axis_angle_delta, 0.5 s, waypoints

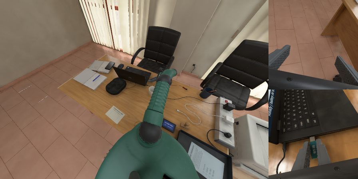R 279 -760 23, 70 9 -71, 13 -99 0, 17. L 332 499 193, 63 -42 -66, -42 -89 17, 110. Base. Head -58 53. Camera 70 -65 772, 32 -51 -80, -85 -53 0

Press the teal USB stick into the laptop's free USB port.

right position: 0.4 0.1 -0.1; gripper: 0.0
left position: 0.0 0.0 0.0
base: 0.0 0.0 0.0
